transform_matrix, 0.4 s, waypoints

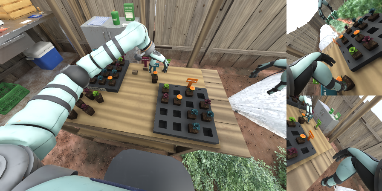R 453 -352 203, 0 0 -100, 97 26 0, 64, tips 13 1 105, 18 77 106, 4 78 105. L 564 17 121, -1 0 -100, -20 98 0, 64, tips 12 -1 104, 17 -77 105, 3 -77 105. Base. Head 10 46. Camera 155 13 465, 56 12 -82, 17 -98 -3
right matrix: -0.255 0.967 -0.001 0.453 0.967 0.255 0.001 -0.352 0.002 -0.001 -1.000 0.203; gripper: 0.064; thumb: 0.013 0.001 0.105; index: 0.018 0.077 0.106; middle: 0.004 0.078 0.105
left matrix: -0.979 -0.202 -0.007 0.564 -0.202 0.979 -0.003 0.017 0.007 -0.001 -1.000 0.121; gripper: 0.064; thumb: 0.012 -0.001 0.104; index: 0.017 -0.077 0.105; middle: 0.003 -0.077 0.105
base: 0.000 0.000 0.000
head: 0.177 0.797

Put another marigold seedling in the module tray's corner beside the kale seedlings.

right matrix: -0.243 0.970 -0.001 0.453 0.970 0.243 0.000 -0.352 0.001 -0.001 -1.000 0.203; thumb: 0.013 0.000 0.105
left matrix: -0.979 -0.205 0.001 0.584 -0.205 0.979 0.001 0.030 -0.001 0.001 -1.000 0.111; thumb: 0.013 0.000 0.104; index: 0.017 -0.078 0.105
head: 0.175 0.796
